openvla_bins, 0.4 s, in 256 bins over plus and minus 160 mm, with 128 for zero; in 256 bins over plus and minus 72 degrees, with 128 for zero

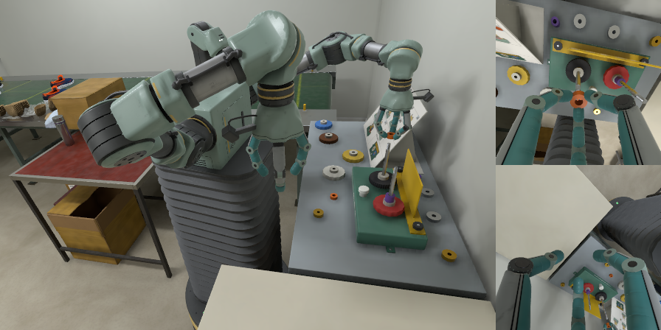R 61 17 577, 9 83 54, 6 -55 83, 52, tips 0 -34 146, 30 17 146, -29 17 146. L 461 -102 964, 10 83 54, 45 45 -77, 21, tips 0 19 146, 16 -9 146, -16 -9 146. Base. Camera 736, -10 -84 -54

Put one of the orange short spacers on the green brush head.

128 128 128 128 128 128 92 128 128 128 128 128 128 128 128 128 128 137 136 128 127 129 11 128 128 128 128 128 128 128 128 128 128 128 128
